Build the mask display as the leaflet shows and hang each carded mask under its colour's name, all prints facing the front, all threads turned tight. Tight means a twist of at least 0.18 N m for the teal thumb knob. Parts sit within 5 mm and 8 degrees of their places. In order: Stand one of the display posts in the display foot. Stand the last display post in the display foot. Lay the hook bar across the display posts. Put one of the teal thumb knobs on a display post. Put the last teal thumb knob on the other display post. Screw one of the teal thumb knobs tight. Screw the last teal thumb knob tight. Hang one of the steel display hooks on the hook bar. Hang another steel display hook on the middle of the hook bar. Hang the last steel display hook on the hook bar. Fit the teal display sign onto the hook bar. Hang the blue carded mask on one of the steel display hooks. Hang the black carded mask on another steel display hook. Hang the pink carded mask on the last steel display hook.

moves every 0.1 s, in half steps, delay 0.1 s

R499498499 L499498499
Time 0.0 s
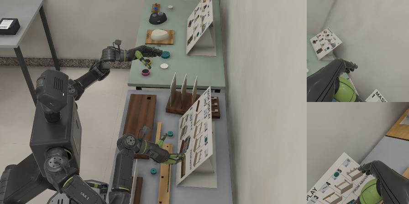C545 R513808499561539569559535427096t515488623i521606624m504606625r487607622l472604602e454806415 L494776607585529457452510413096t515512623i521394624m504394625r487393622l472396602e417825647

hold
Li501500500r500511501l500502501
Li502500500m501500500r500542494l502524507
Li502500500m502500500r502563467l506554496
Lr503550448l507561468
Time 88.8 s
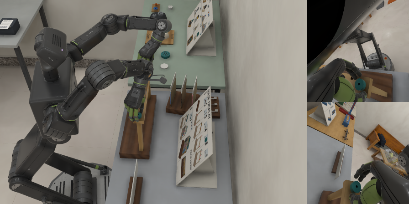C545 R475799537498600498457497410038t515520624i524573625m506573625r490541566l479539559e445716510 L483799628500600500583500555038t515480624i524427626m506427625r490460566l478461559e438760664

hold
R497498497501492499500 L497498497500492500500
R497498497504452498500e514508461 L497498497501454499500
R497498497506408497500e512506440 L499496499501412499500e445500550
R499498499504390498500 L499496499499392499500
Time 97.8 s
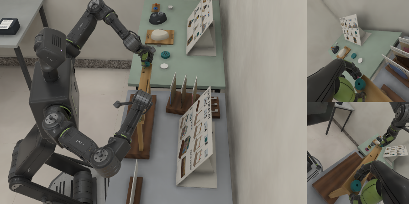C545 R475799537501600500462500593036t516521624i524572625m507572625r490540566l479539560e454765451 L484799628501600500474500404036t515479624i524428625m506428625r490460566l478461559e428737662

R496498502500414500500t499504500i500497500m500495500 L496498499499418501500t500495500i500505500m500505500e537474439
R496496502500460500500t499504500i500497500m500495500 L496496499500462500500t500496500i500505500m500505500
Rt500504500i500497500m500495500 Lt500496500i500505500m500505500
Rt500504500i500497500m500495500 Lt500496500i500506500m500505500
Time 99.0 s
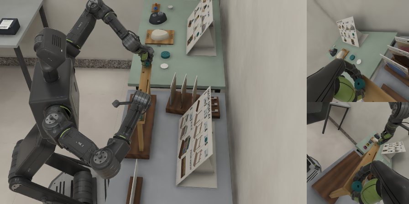C545 R475799537500600499517501599020t515529624i524562625m506566626r490540563l479539557e447762445 L483799628500600501427500432022t516472624i524436625m507435625r490460561l479461555e420739670

R500496503501592499500i499494499m500490497r500500497l501501497 L500498500500588500500r500500497l500500498
R500496500501590499500r500500497 L500498500499586499500l500500498e438546552
R499496499500590500500r500500497l500500498 L499498501499586499500r500499497l500499498
R497498500500590500500t502512497i499495498m499491496r500501497l500500498e515454531 L497498500500586500500
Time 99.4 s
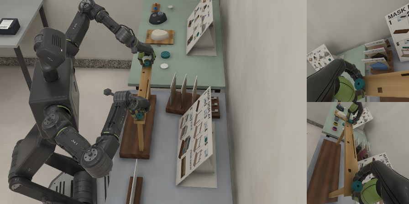C545 R475799537500600500569500572020t515529624i524562625m507566626r490540560l479539555e444756444 L484799628500600501402500482022t516472624i524436625m507435625r490460558l479460553e407749681

R499498499500590500500l500501498 L499498501500586500500
R499498499500590500500t501509498i499496499m500492497r500501498l500501498 L499498501499586499500t499486496r499499499l500499499
R499498499499590499500r500501498l500501498 L499498501497586500500e488524510
R497498497499588499500m500493498e532438584 L499498501499584501500
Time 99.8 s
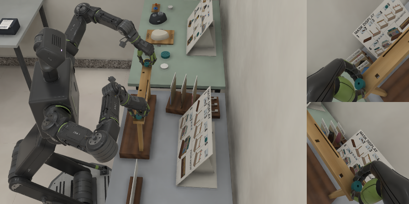C545 R475799537500600500599500514020t516528624i523562625m507565626r490541557l478540552e451745457 L483799628500600501411499546021t516472624i524436625m507435625r490459557l478459552e402756685

R498498496500588500500r500501499l500501499e522438588 L500498500500584500500t498486496m499507497r500498499l500499499
R498498496500592500500t499509498r499501499l500501499 L499498499500588500500
R497498497500598500500e515452596 L499498499499594501500e550506484
R497498497499604501500e491430604 L499498499499602501500
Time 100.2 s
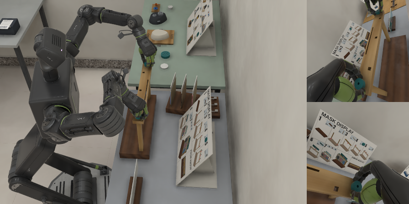C545 R475799537500600500585500447021t516528625i523562625m506565626r490542556l478542551e456733476 L483799628501600501458499591021t516472624i524436625m506435625r490457556l478458551e409758683

R497498494497610500500t500512497m500493497r500501500e473424606 L499498499499608501500
R497498494499614499500t500514496i500496498m500492497e471440599 L497498497499612501500
R498498496501616499500t500515496e487472575 L497498497500614503500
R497498497501612499500e501494555 L498498496501610501500
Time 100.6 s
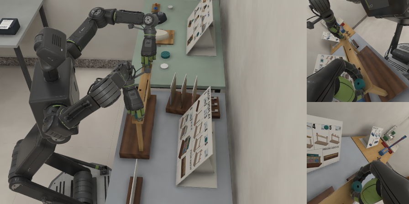C545 R475799537500600500516500401020t515528624i524561625m507565626r490543556l478542551e451721496 L483799628501600500539500592021t515472624i524436625m506435625r490457556l478458551e426758673

R496500496499602501500t501514496m499491496e474474569 L497496494501602501500
R494498497500584500500t501509498i499497500m499494498e449456584 L496496496501584501500t500491498i499504499m500505498
R496496502501546499500t500502500i500499500m500498500e464472557 L496498499500546503500t500498500i500501500m500501500
Rt500498500i500501500m501501500 L496498499501516501500t500501500i500498500m500498500
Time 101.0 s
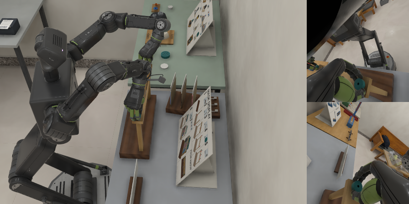C545 R475799537501600499458500409021t514528624i524562625m506566626r490543556l478542551e444715510 L483799628501600499583500556022t515473624i524436625m506435625r490457556l478458551e437757664

Rt500496500i500504500m501503500 Lt500503500i500496500m500496500
Rt501494500i500508500m500507500r500500501l500500501 L500498494501500501500t500506500i500492500m500493500r500501501l500500501
Rt501493500i500510500m499508499r500499502l500499504 Lt500507500i500492500m500493500r500502504l501502503
Rt501496500i500507500m499505499r500498506l500499503 Lt500504500i500495500m500496500l501502506
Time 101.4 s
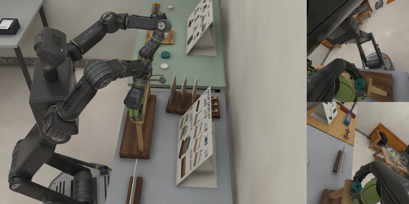C545 R475799537500600500457500410034t515522625i524569625m507573626r490542557l478541552e444715510 L484799628500600499584500554035t515479625i524429625m506428625r490458557l478458552e438757663

Rm500501499r500499504l501498505 Lr500501506l500501503
Rm500499500l500500503 Ll501502503
Rr500500502l500500503 L497496497r500500502l501502503
Rl500500502 Lr500500502
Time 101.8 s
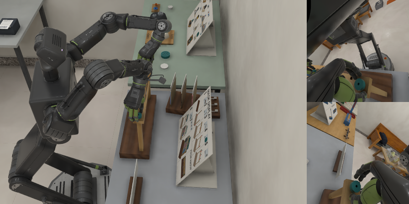C545 R475799537500600500458500409038t515520624i524573625m506573625r490541563l478540558e444715510 L483799628500600499584500555038t515480624i524427625m506427625r490459564l479462558e437757663

Rr500500502 Lr500500502
Rr500500502l501500501 Lr500500502l500499501
Rr500500502l501500501 Lr500500502
Rr500500502 Ll500499501
R497498497500486500500l500499501e505504491 L497498497500486500500
R497498497500444500500r500499501l500499501e517512461 L497498497501444499500
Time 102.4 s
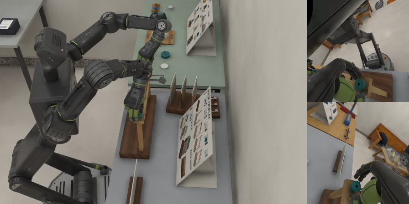C545 R475799537500600500466500406038t515520624i524573625m506573625r490541565l478539559e445715509 L483799628500600500578500562038t515480624i524427625m506427625r490459566l479461559e437757664

R499498499501404499500 L499496499501406499500
R499498499501388499500e506504440 L497496497500388500500e426502562
R497496500500384500500 L497496497499386499500
R499498499500386500500 L498496496499386499500
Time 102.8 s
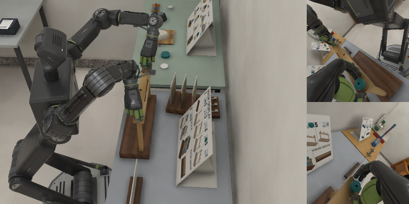C545 R475799537500600500548500412038t515520624i524573625m506573625r490540566l478539560e446716496 L483799628500600501508499600038t515480624i524427625m506427625r490459566l479461560e422758676

R500498497501386499500 L500496497499386499500e413498544
R500498497501394499500 L500496497499394499500
R500498497500400500500 L498498496499402499500
R500498497499406499500 L498498496499408499500
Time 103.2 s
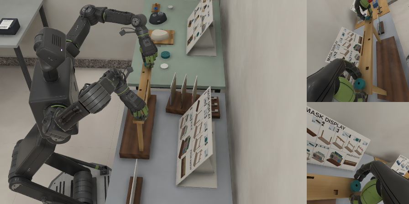C545 R475799537500600500594500465038t515520624i524573625m506573625r490540566l478539560e444720476 L483799628500600501442499581038t515480624i524427625m506427625r490459566l479461560e406757684

R499500499501412499500 L500498497499414499500e463482507
R499500499500414500500 L499498499499416499500
R500498497500414500500e483558413 L499496499500414500500
R499498499500412500500 L499498499500412500500
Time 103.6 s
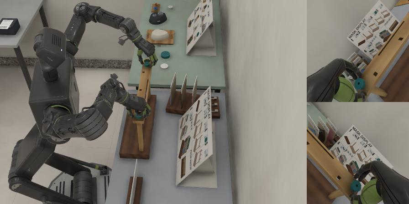C545 R475799538500600500595500530038t515520624i524573625m506573625r490540566l478539560e441731456 L483799628500600501405499530038t515480624i524427625m506427625r490459566l479461560e401753684

R499500499500414500500 L499498499501414499500
R498500496500418500500 L499498499501420499500
R500498497501420501500e504570463 L499498499500422500500
R500498500501420501500e523584475 L499498499500420500500
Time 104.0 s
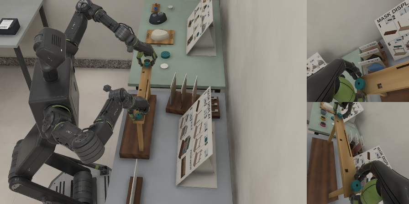C545 R475799537500600500559500581038t515520624i524573625m506573625r490540566l478539560e439745445 L483799628500600500405501469038t515480624i524427625m506427625r490459566l479461560e409745679

R499498499500416500500e535590489 L500498500501418501500
R499498499500412500500e544588505 L500498500501414501500
R497500500500402500500e553574528 L497498500499404501500
R496500499500390500500t500505500i500496500m500495500 L496498499499392501500t500495500i500505500m500504500
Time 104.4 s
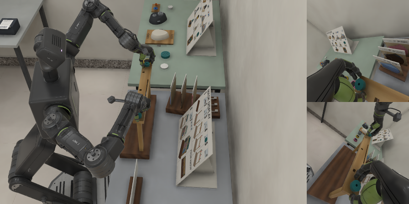C545 R475799537500600500486500599038t515520624i524573625m506573625r490540566l478539560e449763446 L484799628500600500453500412038t515480624i524427625m506427625r490459566l479461560e422736666

R496500502500384500500 L494498500500388500500
R497498503500392500500t500505500i500496500m500495500 L496498499501396501500t500495500i500505500m500504500e558494437
R497498503500432500500t500505500i500496500m500495500 L497498500500434503500t500495500i500505500m500504500
R496498502t500504500i500496500m500495500 Lt500496500i500505500m500504500
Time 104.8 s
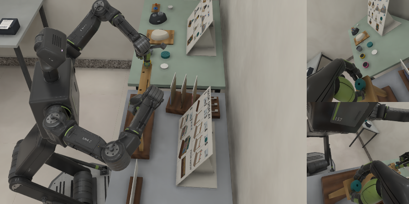C545 R476799537500600501431499573027t515526625i524568625m506567625r490540566l478539560e460767458 L484799628499600501510501401027t515474624i524433625m506432625r490459566l479461560e433734654

R493498499499496499500t500505500i500496500m500495500 L493498499500496500500t500496500i500505500m500504500
Rt500500499i500495500m500500499 Lt500501500i500506500m501500500
Rt500505499i499499500m500498499 Lt500496499i500502499m500501499
R501498501500508500500t501511497i499497499m500495498r500501498l501501498 L501500501500508500500t501490497i499503498m500503498r500500498l500500498
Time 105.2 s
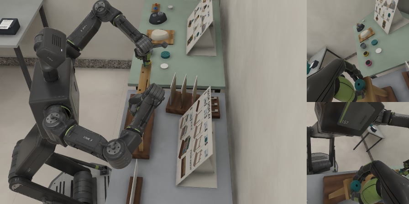C545 R475799537501600501430500571024t515526625i524565626m506565625r490540566l478539560e460767459 L483799628500600501512501401024t515474625i524437626m506434625r490459566l479461560e433734654

R501498501500550500500t501515496i499496498m500494498r500500497 L501500501500548500500t501487497m500504499r500500497
R500498500499592499500t501511497i499496498m500495498r500500497l501500497e452486440 L499498501500590500500t500491498l501500497
R496498499499608499500t501511498i499495499m500494498r500500497l501500497 L493496499500604500500t500491498i499505499m500504499r500500497
R494498500501608499500t502513497i499494499m499493498r500500497e444476446 L496498499499602499500t499489497i499506498m500505498r500500497l501499498e436520566
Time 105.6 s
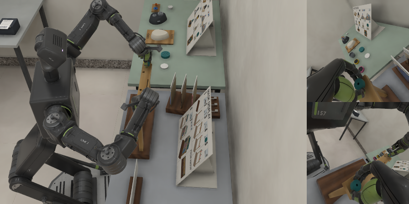C545 R475799537501600499488501599022t515528624i523565625m507565625r490540562l479540556e452765449 L483799628500600501451501413022t516472624i524436625m506434625r490459562l479461556e425736663

R499498501503602500500t502514496i499493498m499492497r500500497l500500498e450466459 L500498500499598499500t499487497i499507499m500506498l500500498
R500498500503594500500t502515496r500500497l500500498 L500498500500592500500i499507498r500500497l500500498
R500498500500590500500i499494498l500500498 L500498500500588500500t499487496l500500498
R499498501500590500500m500493498r500501497l500501498 L500498500500586500500r500499497l500499498
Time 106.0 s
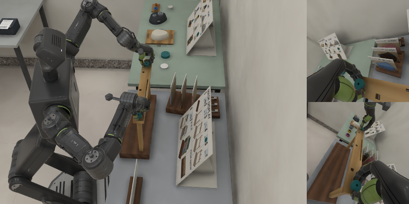C545 R475799537500600500555500583021t515528624i523565625m506564625r490540559l479540553e444758443 L484799628499600501407500464021t516471624i524437625m506434625r490459559l479460554e412743676

R497498500500588500500 L499498501499586499500l500499498e445546542
R497498500501590499500 L497498500499586499500
R499498499501590499500r500501499l500501499e529448554 L497498500497586500500r499499498l500499498
R500498500500590500500 L500498500499588501500
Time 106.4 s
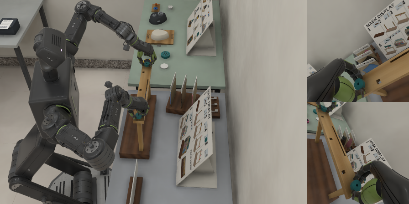C545 R475799537501600500592499539021t515528624i523565625m506564625r490541557l478541552e448749450 L483799628500600501402499520021t516471624i524437625m506434625r490458557l478459552e402753684

R500498500500590500500 L500498500500586500500
R499498499500590500500r499501499l500501499e530438591 L499498499499586499500
R497498497499592501500 L499498499497590500500
R497498497499598501500e522452600 L497498500499594501500
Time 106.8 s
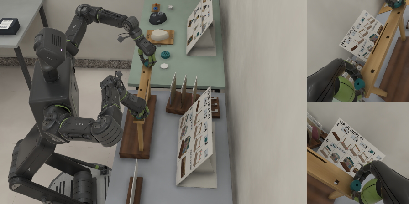C545 R475799537501600501596500473021t515528624i523565625m506565625r490542556l478542551e455737468 L483799628500600501435499576021t516472624i524437625m506434625r490458556l478458551e405757685

R496500499499602501500e505442603 L499498499500598500500
R496500499499608501500e484428605 L498498496500604500500
R497498497500614500500e470428606 L497498497500612500500
R497498497500616500500e474450593 L497498497500614500500
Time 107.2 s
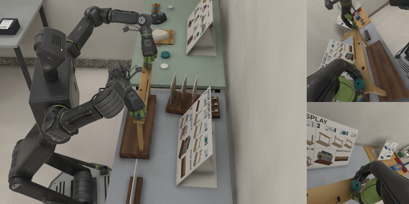C545 R475799537500600500547500412021t515528624i523565625m506564625r490542556l478542551e453723490 L483799628500600500507500600021t516471624i524437625m506434625r490458556l478458551e420758678

R497498497500614500500 L498498496503612500500
R497500497500606500500e488486560 L498498496503604500500
R496500496500598500500t502513497r500501500e454458582 L498498496501596501500t498488497i499505499r500499500
R496498499501566499500t501506499i500498500m500497499e452460573 L496498499503566500500t499495499i500502499m500502499
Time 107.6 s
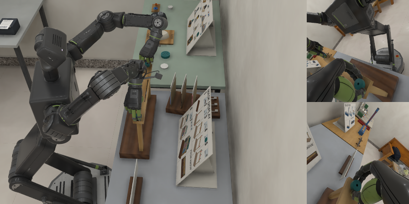C545 R475799537500600499468499405021t515528624i523565625m506564625r490542556l478542551e447717506 L484799628500600499575501566021t516472624i524437625m506434625r490458556l478458551e435759666

R497498500501528499500t500499500i500501500m500501500r500499500 L494498500503530500500t500501500i500499500m500499500r500501500
Rt500498500i500503500m500503500r500499500 L496498499t500502500i500497500m500497500r500501500
Rt500496500i500505500m500505500 Lt500504500i500496500m500496500
Rt500493500i500508500m500508500r500499502l500499501 Lt500507500i500492500m500493500r500501502l500501501
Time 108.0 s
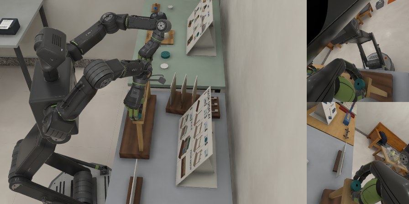C545 R475799537501600500457500410027t514525625i524568625m506567625r490542556l478542551e444715510 L483799628500600499583500555027t516474624i524434625m506431625r490458556l478458551e437758664

Ri500504500r500499506l501498505 Lm500496500r500501506l501502505
Rt501497500i500502500m500503500r500499505l501497505 Lt500503500r500501505l500501504
Rl500499504 Ll501502504
Rr500500502l500500503 Lr500500502l500501504
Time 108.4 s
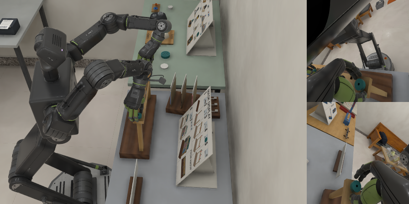C545 R475799537501600500457500410038t515520625i524573625m506573625r490541561l478540556e444715510 L483799628500600500583500555037t516479624i524427625m506427625r490460562l478461556e437758664

Rr500500502 Lm500499500r500500502l501501504
Rr500500502 Lr500500502l500499503
Rr500500502l501500501 Lr500500502l501500501
Rr500500502 Lr500500502l500500501
R497498497501466501500r500500502l500500501e512508475 L497498497500466500500r500500502
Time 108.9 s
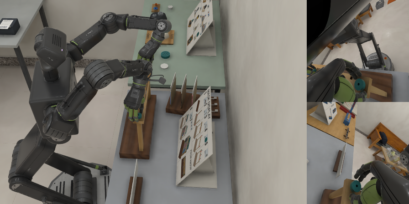C545 R475799537501600500457500410038t515520625i524573625m506573625r490540564l479540558e444715510 L483799628500600500583500555038t516479624i524427625m506426625r490460565l479461559e437758664

R498496496501418501500r500500502l500499501e514508453 L498496496500420500500
R498496496501392499500e509506443 L499496499500396500500
R499496499500384497500e506506435 L497496497500388500500
R499498499500384497500 L497496497500386497500
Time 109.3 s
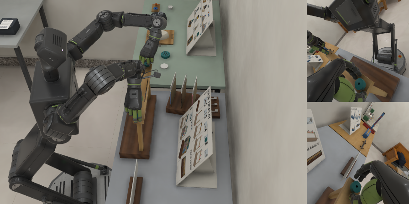C545 R475799537500600501517501401038t515520625i524573625m506573625r490540566l478539559e446716498 L483799628500600501539499592038t516479624i524427625m506426625r490460566l478461560e425759675

R500498497500386500500 L500496497500386497500e410500550
R500498497500390500500 L500496497499388499500
R500498497501392499500 L500496497499394499500e427494528
R499498499501400499500 L500498497499402499500e441482516
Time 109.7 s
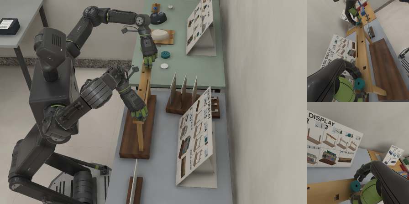C545 R475799537500600501591500457038t515520625i524573625m506573625r490540566l478539559e444719478 L483799628499600501448499586038t516479624i524427625m506426625r490460566l478461560e407758684

R499498499500408500500 L500496497499410499500
R499500499500414500500e484548409 L499496499500414497500
R499500499500414500500 L499498499501416499500
R499498499501412499500 L499498499500414500500
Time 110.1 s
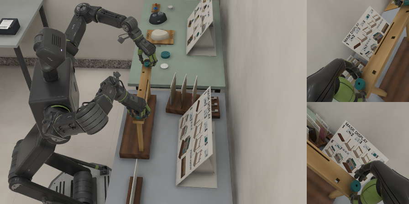C545 R475799537500600500599500515038t515520625i524573625m506573625r490540566l478539559e441729458 L484799628500600501410500543038t516479624i524427625m506426625r490460566l478461560e401754684

R500498497501412499500e483562427 L499498499500414500500e525476485
R498500496500418500500 L500496497500418500500
R499500499500420500500e501564460 L499498499500420500500
R500498500500420500500e519584468 L497498500500420500500
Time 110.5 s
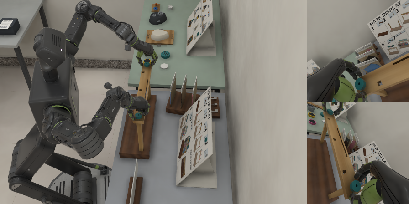C545 R475799537500600500570500572038t515520625i524573625m506573625r490540566l478539559e439743445 L484799628500600500402500482038t516479624i524427625m506426625r490460566l478461560e408747680

R499498499500418500500e532590483 L497498500500420500500
R499498499500414500500e540584498 L499498499501418501500
R499500499500408500500e549580518 L499500499501410501500
R496500499500398500500 L497500500501400501500
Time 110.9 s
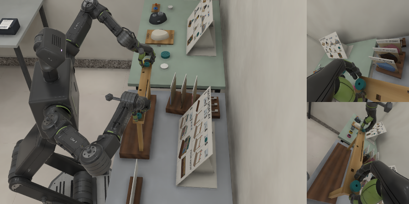C545 R475799537501600500514500599038t515520625i524573625m506573625r490540566l478539559e447761445 L484799628500600500430500428038t516479624i524427625m506426625r490460566l478461560e421739669

R496500499500390500500t500506500i500496500m500495500 L496498502500392500500t499496500i500504500m500504500e568478429
R496498502500386500500 L496498499499390501500
R497498503500410500500t500505500i500496500m500495500 L496498499499414501500t500496500i500504500m500504500e543486445
R497498503500454500500t500505500i500496500m500495500 L497498500501458501500t500496500i500504500m500504500
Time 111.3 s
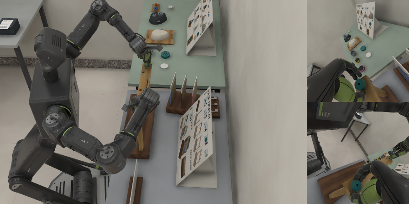C545 R475799537500600501438499579029t515525625i524570625m506569625r490540566l478539559e459766457 L484799628500600500501500400031t515476624i524430625m506430625r490460566l478461560e433735655

Rt500504500i500496500m500495500 Lt500496500i500504500m500504500
Rt500505500i500496500m500498500 Lt500496500i500504500m500504500
Rt500500499i500496500m500500499 Lt500501500i500504500m500504500
Rt500504499i500499500m500497499 Lt500498500i500501500m500501500
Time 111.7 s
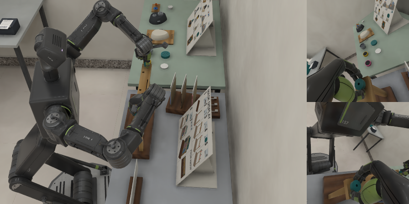C545 R475799537500600501430499571024t515527625i524566625m506566626r490540566l478539559e460766458 L483799628500600501511501401025t515474625i524434625m506433625r490460566l478461560e433734654

R500500500499526499500t500509498i499498499m500494498r500500498l501500499 L500500500497524500500t501492498i499502499m500502499r500500499l501499499e486492506
R500500500499574499500t500511498r500500497l501500497 L500500500497570500500t501485496i499504498m500504498r500500497l501500497
R499498499500604500500t501511497i499497499 L496498499500600500500t501485496i499506498m500505498l501500497
R497498500500608500500t502512497i500496499m500493498r500500497l501500497e445482441 L494496500501606499500i499507498m500506498r500500497l501500497
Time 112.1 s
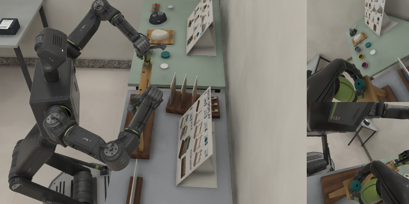C545 R475799537501600500459500591022t514528625i523566625m506566625r490540564l479539558e453765450 L484799628499600500477500403023t516472624i524435625m506434625r490460564l479461558e426734661

R499498501501604499500t502514496i500494498m500492497r500500497e449470455 L497498500500600500500r500500497l501500497
R499498501501598499500t502515496m500491497l501500498 L500498500500594500500
R499498501501592499500r500500497l500500498e471468481 L500498500499588499500t499487496r500500497l500500498
R500498500500588500500l500500498 L500498500499586499500
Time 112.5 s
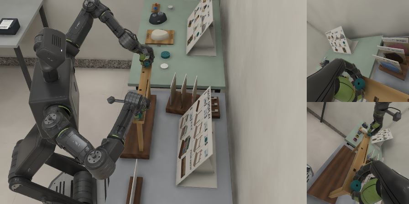C545 R475799537500600500533500594021t515529624i524565625m506566625r490540561l480539555e444759443 L484799628499600501418500443022t516472624i524435625m506434625r490460561l479461555e413742675

R499498499501586501500t502515496r500501497l500500498 L497498500500584500500r500499497l500500498
R497498500503586500500 L497498500500582500500
R499498499500588500500e524450544 L499498499499584499500
R500498500500590500500r500501498l500501499 L499498499499586499500r500499499l500499499
